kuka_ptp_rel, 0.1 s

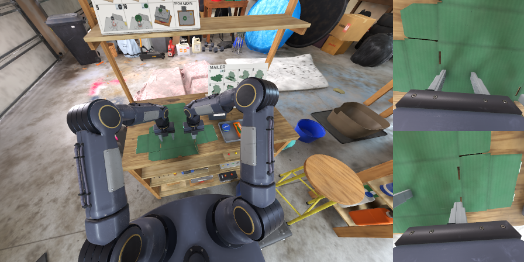R joints -11 48 6 90 -31 51 37, 504 -92 916, 0 0 -100, -1 -100 0, 0. L joints -16 56 -2 80 -23 52 31, 541 68 895, 0 0 -100, 0 -100 0, 60. Torso joints 555. Base. Head -12 52. Camera 44 -15 1562, 61 -12 -78, -20 -98 0

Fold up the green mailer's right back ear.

R: PTP_REL {A1 1.80, A2 1.04, A3 0.05, A4 -3.32, A5 0.31, A6 1.46, A7 -2.85}
L: GRIP(59.7)
